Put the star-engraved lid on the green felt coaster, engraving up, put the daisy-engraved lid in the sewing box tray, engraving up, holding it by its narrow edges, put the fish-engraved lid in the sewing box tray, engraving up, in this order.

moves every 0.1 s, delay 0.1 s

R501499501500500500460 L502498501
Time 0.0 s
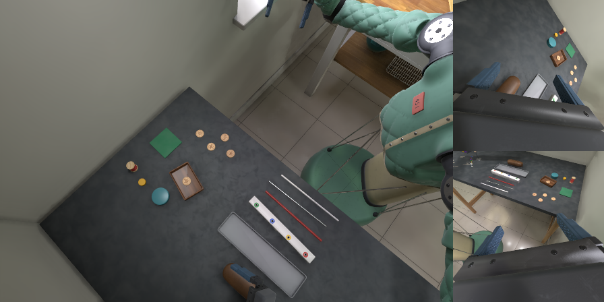C572 R543677420472554420404478519110e625747506 L496699221436566539521465592110e636714152

R499500498500500500460
R496501493500501500460
R489503484500502499460
R482505475500502499476
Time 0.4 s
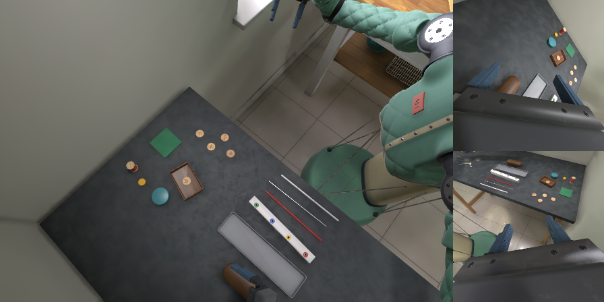C572 R541678417471554421404479520048e622746504 L497699222436566539521465592110e636714152

R475507466500503499500
R472508462501504498500e465502479 L501499500
R471510460501505498500e463503475
R471510460501506498500e465503475
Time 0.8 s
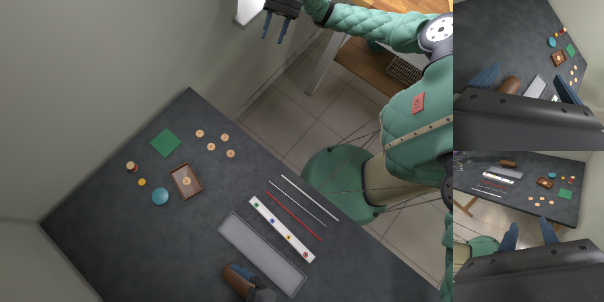C572 R531682403470556423405481524045e612746499 L496699221436566539521465592110e636714152

R472511460501506497500e466503474
R471511460501507497500e466502472
R471512460501507497500e468503470 L502498501
R471512460501507497500e468503469
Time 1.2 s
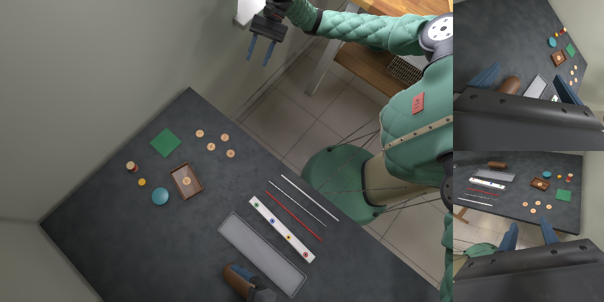C572 R516688383465559427407485533045e595747485 L496699221436566539521465592110e637714152

R471513460501507497500e470503468
R470514460501508497500e471502467
R471514460501508497500e472502465
R472514461501508497500
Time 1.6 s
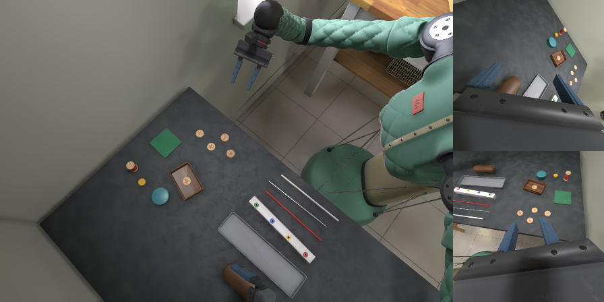C572 R504694366461562432410490542045e583748472 L496699221436566539521465592110e637714152

R472515461501508497500
R471516460501508497500
R471517461502508497500
R471517461502508497500e477501460
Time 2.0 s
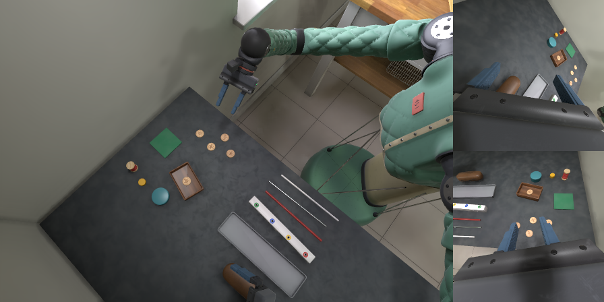C572 R491702348457566438415493552045e573747458 L496699221436566539521465592110e637714152

R472517462501507497500e480502459
R472519461501507496500e481502459
R472519463501507497500
R472521464501507497500
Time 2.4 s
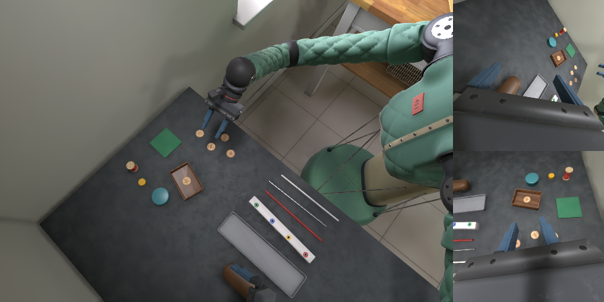C572 R479710331455570444420496560045e565747442 L496699221436566539521465592110e636714152

R473522464501507497500
R474523463501507497500
R474525464501506498500e490501460 L502498501
R474527466501505498500e492502460
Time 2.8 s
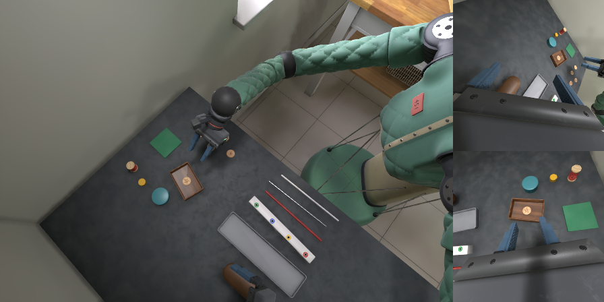C572 R467721316453573450426499567045e560747427 L496699221436566539521465592110e636714152

R477528469500504498500
R480529473500504499500
R486524481500503499500
R492517489500502500500
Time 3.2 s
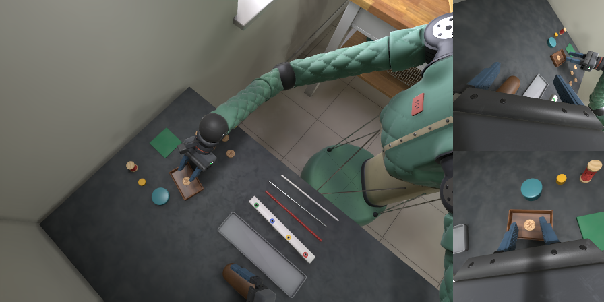C572 R459733304453574453429500571045e559747416 L496699221436566539521465592110e636713152

R496508495
R500503499500501500500
R501499501
hold
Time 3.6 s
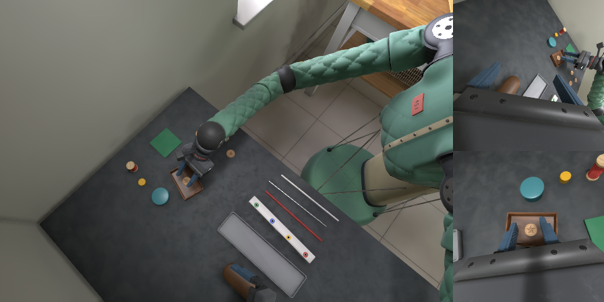C572 R458735302452574453430500572045e559748414 L497699221436566539521465592110e637713152

hold
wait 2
R502497502
R502496502
hold
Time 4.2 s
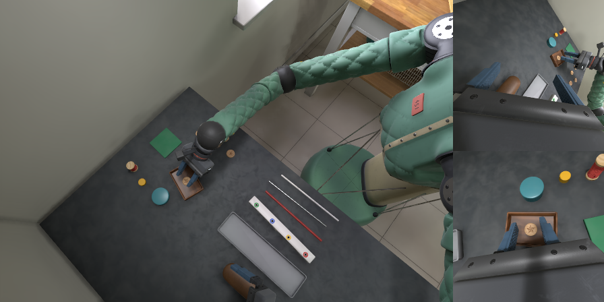C572 R458735302452574453430500572045e559748415 L496699221436566539521465591110e636713152

R501498501
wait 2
R501502501
R502507501
R502513500
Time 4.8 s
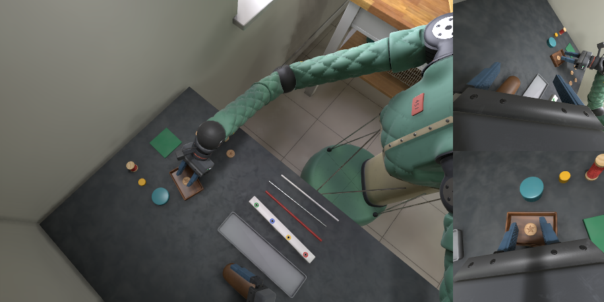C572 R458736302452574453430500572045e559749415 L496699221436566539521465592110e636713152

R501516500
R501512501
R501507501
hold
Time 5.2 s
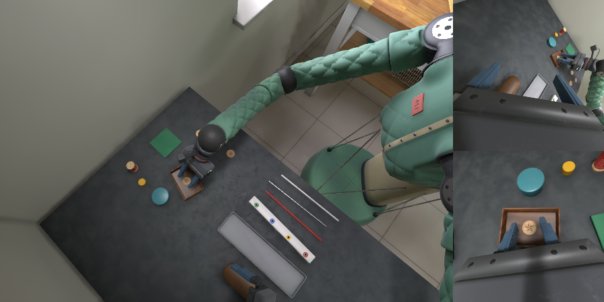C572 R458742302452574453430500572045e561751415 L496699221436566539521465592110e636713152

hold
R501498501500500500484
hold
R501498501
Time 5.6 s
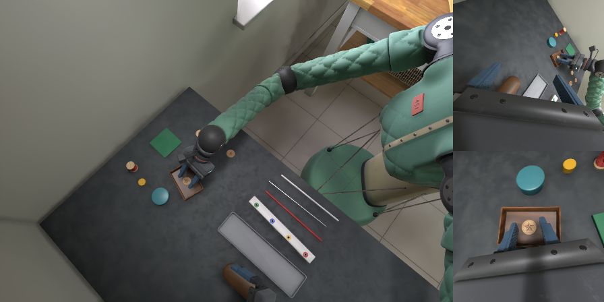C572 R458743302452575453430500572037e561751415 L496699221436566539521465592110e636713152

hold
hold
R501498501500500501497
hold
hold
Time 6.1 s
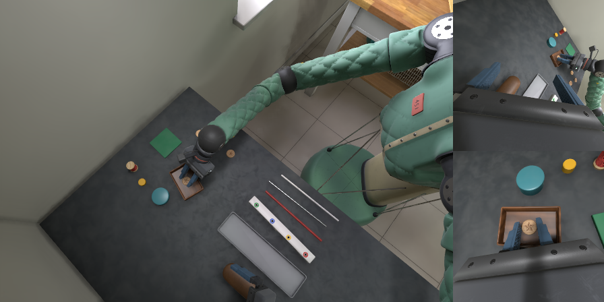C572 R458742302452574453430500572031e561751415 L496699221436566539521465592110e636713152

R501485501e496496492
R500474503
R494471514500503500500
R486478528500506500500
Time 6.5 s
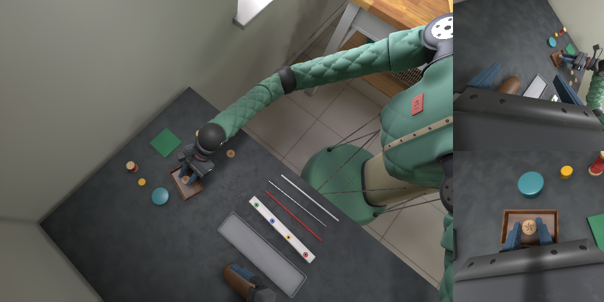C572 R457736303452574453430500572031e559748415 L496699221436566539521465591110e636713152

R478484541500510500500
R474492547500513500500
R473500550500515500500e500497511
R474503549500515500500e502499509
